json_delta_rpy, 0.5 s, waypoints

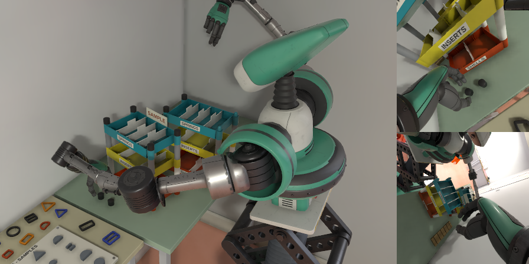R 450 -346 434, 28 17 -95, -37 93 6, 16, tips 15 31 124, 24 63 126, 6 62 126, -10 41 66, -22 39 60. L 588 199 42, 0 0 -100, 18 98 0, 38, tips 15 -20 125, 23 -73 125, 6 -73 126, -10 -40 66, -21 -40 60. Base. Camera -197 1023 978, 38 -75 -53, -88 -47 3

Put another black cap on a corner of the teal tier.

{"right": {"position": {"x": 0.1, "y": 0.1, "z": 0.1}, "thumb": {"thumb_x": 0.2, "thumb_y": 0.1, "thumb_z": 0.0}, "index": {"index_x": 0.1, "index_y": 0.3, "index_z": 0.0}, "middle": {"middle_x": 0.0, "middle_y": 0.1, "middle_z": 0.0}, "ring": {"ring_x": -0.1, "ring_y": 0.2, "ring_z": -0.3}, "little": {"little_x": 0.3, "little_y": -0.1, "little_z": 0.0}}, "left": {"position": {"x": 1.8, "y": -0.7, "z": -16.4}, "rotation": {"roll": 0.0, "pitch": 0.1, "yaw": 0.0}, "grip": 0.27, "thumb": {"thumb_x": 0.0, "thumb_y": -6.0, "thumb_z": 0.0}, "index": {"index_x": 0.0, "index_y": 6.3, "index_z": 0.0}, "middle": {"middle_x": 0.0, "middle_y": 8.0, "middle_z": 0.0}, "ring": {"ring_x": 0.0, "ring_y": -0.3, "ring_z": -0.6}, "little": {"little_x": -0.7, "little_y": 0.2, "little_z": -0.7}}, "base": {"forward": 0.1, "left": -0.1, "turn_left": 0.0}}
